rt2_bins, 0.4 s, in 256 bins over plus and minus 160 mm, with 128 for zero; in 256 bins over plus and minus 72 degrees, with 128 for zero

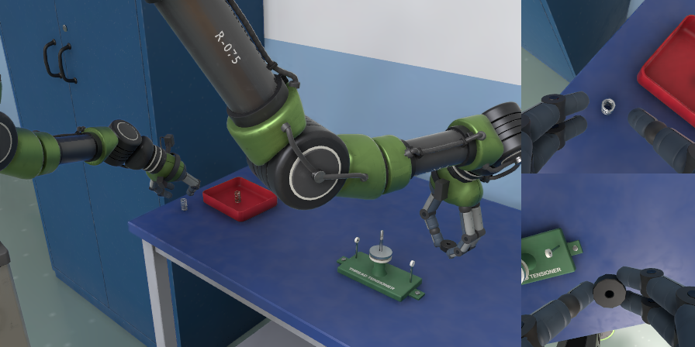R 589 -295 149, 0 0 -100, -6 -100 0, 17, tips 0 -18 145, 12 16 146, -12 16 146. L 445 337 65, 48 38 -79, 62 -78 0, 34, tips 0 26 146, 12 -25 147, -12 -25 147. Base. Camera -198 -751 708, 57 69 -44, 76 -65 -3

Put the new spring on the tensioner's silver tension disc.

0 128 128 128 128 128 128 250 128 128 128 128 129 129 128 129 129 132 129 116 129 128 129 187 128 128 128 128 128 128 128 128 128 128 128 128
